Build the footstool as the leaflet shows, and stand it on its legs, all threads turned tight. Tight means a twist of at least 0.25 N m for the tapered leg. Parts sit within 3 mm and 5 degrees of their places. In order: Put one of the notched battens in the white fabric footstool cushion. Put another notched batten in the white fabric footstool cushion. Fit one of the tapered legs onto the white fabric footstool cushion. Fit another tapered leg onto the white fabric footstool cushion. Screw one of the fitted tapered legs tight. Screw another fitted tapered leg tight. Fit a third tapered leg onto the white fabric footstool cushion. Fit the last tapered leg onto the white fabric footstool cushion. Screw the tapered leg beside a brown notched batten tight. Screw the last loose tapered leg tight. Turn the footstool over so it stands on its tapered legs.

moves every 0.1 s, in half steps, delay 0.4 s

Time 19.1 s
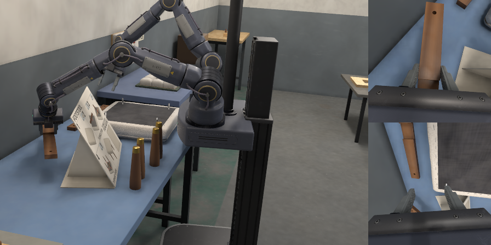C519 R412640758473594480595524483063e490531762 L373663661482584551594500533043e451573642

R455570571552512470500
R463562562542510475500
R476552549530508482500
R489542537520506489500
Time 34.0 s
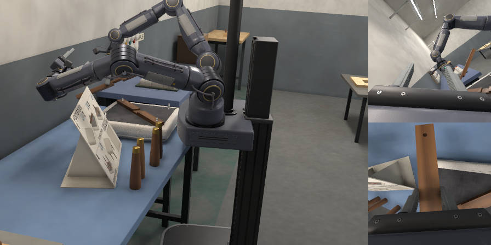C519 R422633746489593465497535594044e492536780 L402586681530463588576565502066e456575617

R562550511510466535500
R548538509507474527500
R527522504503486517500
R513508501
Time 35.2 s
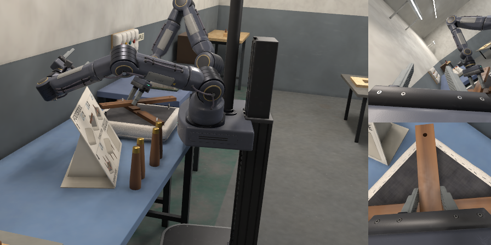C519 R446654753457585470444500583044e504537793 L402586681529463588576565502066e455576617

R501518501
R501518501
R501522501
R503526500
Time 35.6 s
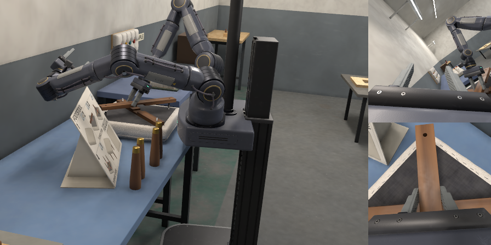C519 R445657752457585470444500583044e501538793 L402586681529463588576565502066e456575617

R504526499
R503518500
R503516500
R503518500501500499500
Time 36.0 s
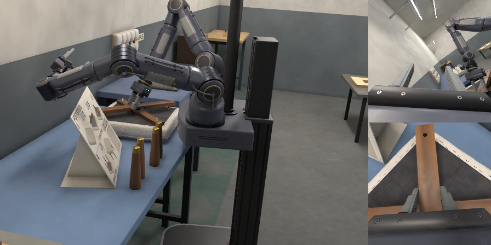C519 R445661752457585470444500583044e498541794 L402586681529463588576565502066e456575617

R503516500
R503508500
hold
hold
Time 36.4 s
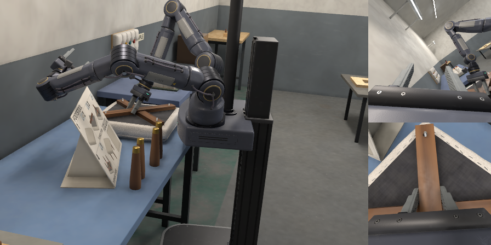C519 R445666752456585470444500583044e494544794 L402586681529463588576565502066e456575617

R503504500500500500523
hold
hold
R501500499500500500500
hold
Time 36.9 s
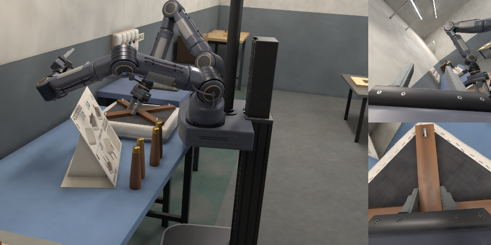C519 R445667752457585471444500583044e492545794 L402586681529463588576565502066e456575617

hold
R506492500 L509502494496498501496
R511478506 L518508487487496504500
R523456514 L537518475475494508500
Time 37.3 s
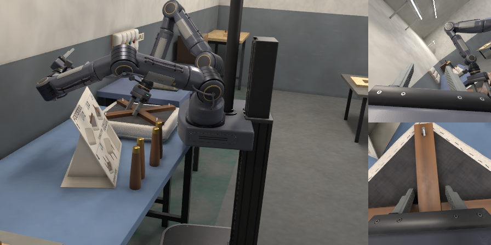C519 R445667753457586471444500583066e492545794 L402586682530463588576565502066e455576617

R534438520 L555532462460490514500
R534434523 L571546449448486515500
R530446518 L579554441439484515500
R518468513 L579560435435484514500
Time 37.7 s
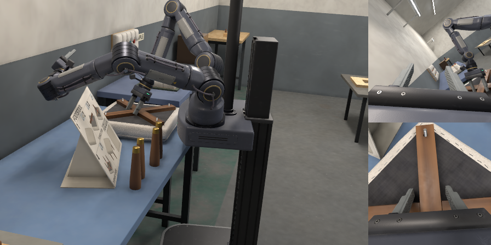C519 R447664753457586471443500583067e494544794 L404587680528468591575566500064e457573616

R508486506 L581564431432486514500
R501496501 L584566428431486513500
L582566427432486508500
L581566428432484505500
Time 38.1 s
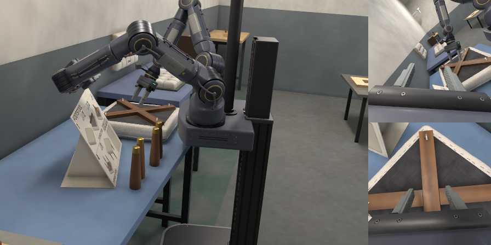C519 R453652757457586471444500583067e513535797 L421599668518512598569569478062e475548608

L581566425432484505500
L581566422432484503500
L579568421435486500500
L581570420434486498500
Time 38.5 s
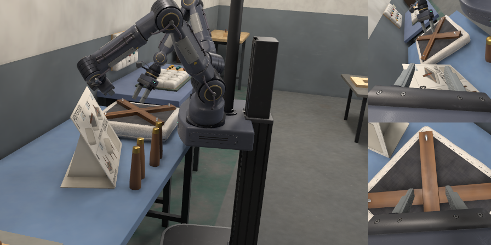C519 R453652758457586471444500583067e514535798 L435611655507552585568560457062e491535610

L581566422435486497500
L577562424436486496500
L571556429443486494500
L558544442453488496500
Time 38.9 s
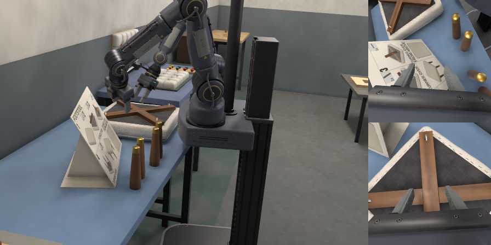C519 R453652758457586471444500583067e514535798 L452625639499585552573537442062e509524615

L543532458465492496500
L527518473477496497500
hold
L506500497
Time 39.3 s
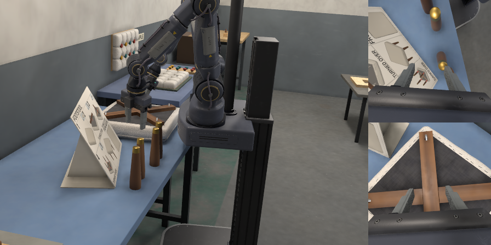C519 R453652758457586471444500583067e514535798 L467638624498599514580510440062e519521617

hold
hold
hold
hold
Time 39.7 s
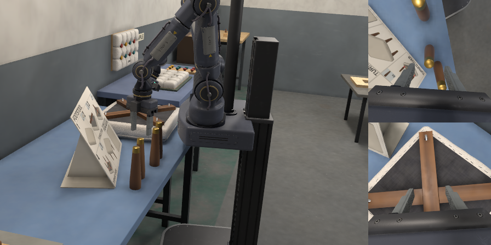C519 R453652758457586471444500583067e514535798 L471641620500600500581501442062e519521618

R501498499
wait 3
L501518499
L500538500
L500564500499500499500
L501578499
L503582500
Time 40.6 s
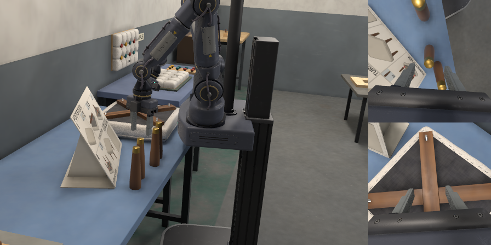C519 R453652758457585471444500583067e514535797 L471642620500600500581500442062e518521618

L503574500
L503556500
L503538500501500501460
L503518500501498501460
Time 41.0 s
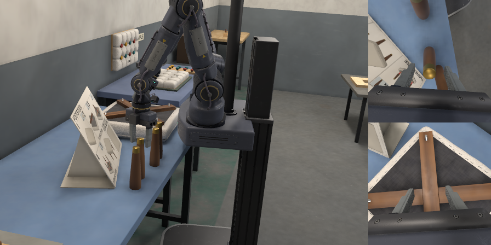C519 R453652758457586471444500583067e514535797 L471657620501600500581499442062e500526618

L500508500500500500460
hold
L500500500500500500471
L503498500
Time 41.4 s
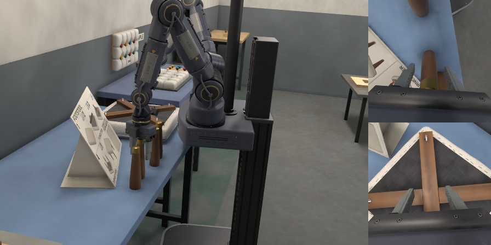C519 R453652758457586471444500583067e514535797 L471666620500600500581500442062e490531618

hold
hold
hold
hold
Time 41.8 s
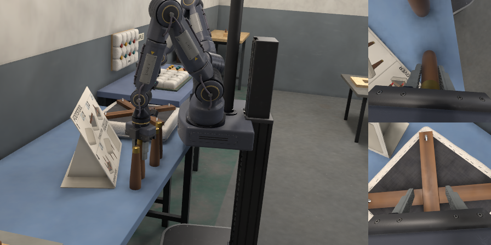C519 R453652758457586471444500583067e514535797 L471666620501600500582500442034e489532618

R507496484501492499496 L503478500
R514494463504482496500 L501456499
R526490435507468493500 L497430497
R534488412509456492500 L490418493
R541486394510444490500 L476426487
R544486388513440490500 L462448479
